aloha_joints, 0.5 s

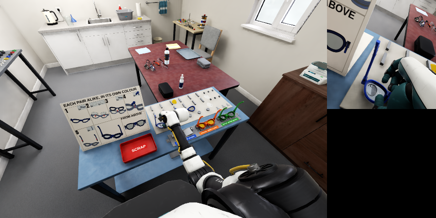R joints 12 6 91 18 -64 5, 524 -216 33, 3 26 -97, 100 -2 2, 13, tips 17 27 106, 18 67 108, 6 43 75, -10 40 66, -22 39 59. Torso joints 462. Base. Head -23 47. Camera 64 -35 714, 63 -26 -73, -39 -92 0
[0.212, 0.099, 1.590, 0.314, -1.122, 0.080, 0.14, 0.017, 0.027, 0.106, 0.018, 0.067, 0.108, 0.006, 0.043, 0.075, -0.010, 0.040, 0.066, -0.022, 0.039, 0.059, 0.462, 0.000, 0.000, 0.000, -0.400, 0.822]

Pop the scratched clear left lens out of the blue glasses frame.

[0.216, 0.097, 1.555, 0.320, -1.100, 0.071, 0.14, 0.017, 0.027, 0.106, 0.017, 0.067, 0.108, 0.006, 0.043, 0.075, -0.010, 0.040, 0.065, -0.022, 0.039, 0.059, 0.462, 0.000, 0.000, 0.000, -0.400, 0.822]
